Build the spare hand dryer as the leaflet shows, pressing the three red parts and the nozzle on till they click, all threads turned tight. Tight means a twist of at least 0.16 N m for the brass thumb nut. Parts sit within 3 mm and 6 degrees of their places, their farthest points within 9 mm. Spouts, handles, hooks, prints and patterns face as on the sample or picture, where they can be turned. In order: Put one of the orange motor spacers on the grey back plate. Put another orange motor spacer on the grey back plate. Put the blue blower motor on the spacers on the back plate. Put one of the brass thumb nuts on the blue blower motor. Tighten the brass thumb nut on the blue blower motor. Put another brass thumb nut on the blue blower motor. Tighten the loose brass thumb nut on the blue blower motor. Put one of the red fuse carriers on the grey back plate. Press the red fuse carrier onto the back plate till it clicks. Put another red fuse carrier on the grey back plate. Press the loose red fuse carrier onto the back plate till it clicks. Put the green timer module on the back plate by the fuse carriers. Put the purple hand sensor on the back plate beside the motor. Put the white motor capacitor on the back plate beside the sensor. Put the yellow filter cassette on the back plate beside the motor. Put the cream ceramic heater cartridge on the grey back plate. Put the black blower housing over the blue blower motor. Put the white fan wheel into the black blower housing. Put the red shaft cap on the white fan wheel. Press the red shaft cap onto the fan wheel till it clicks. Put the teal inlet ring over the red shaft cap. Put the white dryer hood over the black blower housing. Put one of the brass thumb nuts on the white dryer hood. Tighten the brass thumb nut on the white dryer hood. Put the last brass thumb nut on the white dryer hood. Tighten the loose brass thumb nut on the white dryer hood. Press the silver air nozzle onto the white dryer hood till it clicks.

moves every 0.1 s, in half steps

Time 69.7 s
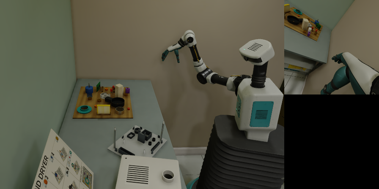C529 R566642642500600500402500518096t515488623i521606624m504606625r487607622l472604602e629658617

R503496496
R503492496
R503484496e502488498
R503472496e503476496
R505458497502500502500e503464494
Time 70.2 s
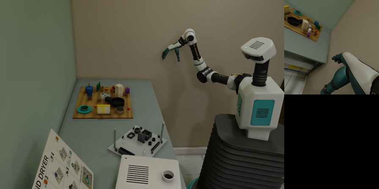C529 R566638642500600500402500518096t515488623i521606624m504606625r487607622l472604602e629655617

R505452497e498458491
R502446498e492450488
R500440498e489442486
R501442496e492444486
R501448496e498448489
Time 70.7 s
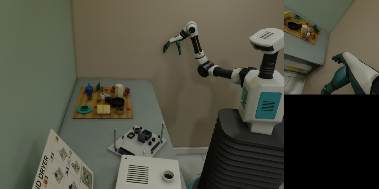C529 R566625642499600500402499518096t515488623i521606624m504606625r487607622l472604602e627643613

R502454498e504452493
R500454498e502452492
R501452496e500452492
R501452496e502452492
R501452496e503452495
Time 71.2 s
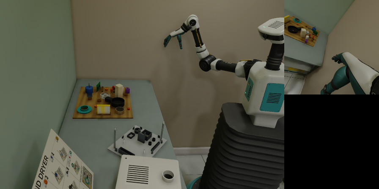C529 R566614642499600500402499518096t515488623i521606624m504606625r487607622l472604602e627631611

R500452498e503450495
R500450498e501448494
R503450496e501450494
R501454496e503454496
R501456496e503454496
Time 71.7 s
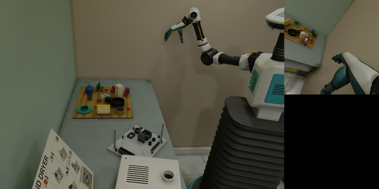C529 R566603642499600500402499518096t515488623i521606624m504606625r487607622l472604602e626618609

R500454498e503452496
R502454498e503452496
R503456496e504454499
R501456496e504456499
R501456496500500500500e502454498
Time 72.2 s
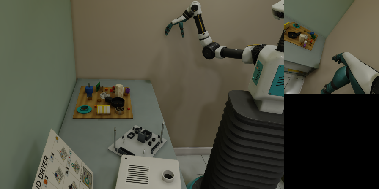C529 R566592643499600500402499518096t515488623i521606624m504606625r487607622l472604602e627607608

R501458496e502456498
R501462496e504458499
R500464498e508462502
R502470498500500500500e511466504
R503480496e509478504
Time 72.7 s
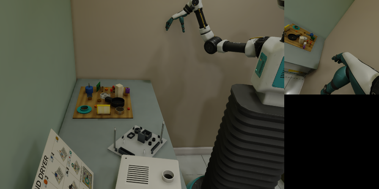C529 R566584643500600500402500518096t515488623i521606624m504606625r487607622l472604602e627597607

hold
hold
hold
hold
hold
R503494496
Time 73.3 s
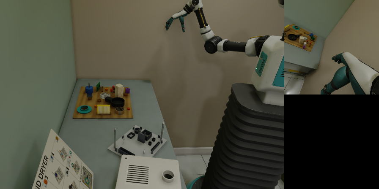C529 R565584642500600500402500518096t515488623i521606624m504606625r487607622l472604602e628597607

hold
Ri501500500m501500500r500484501l500495502
Ri502500500r500456492l502471507
Ri502500500m502500500r502438465l506442491
Rr503452448l507441463
Rr502478457l505467455
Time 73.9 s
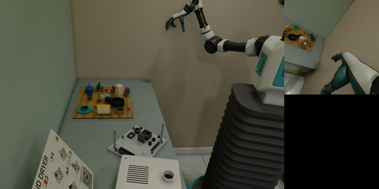C529 R565584643500600500402500518096t515488623i523605624m506606625r489543590l478546594e628597607

Rl501493466
Rr500500495l500500489
R503496496r500500498l501500496
R500514492500502500500r500500498l501500498
R498538487500506500500
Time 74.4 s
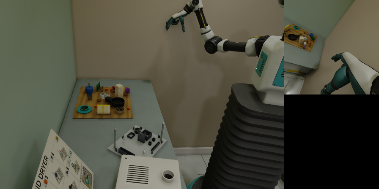C529 R565585642500600500402500519096t515488623i523606624m506606625r490539568l479539561e628598608

R495568483500514500500r500500498
R494586480500522500500r500501499
R493602476500528500500r500501499
R491612472500534500500
R489618471500538500500
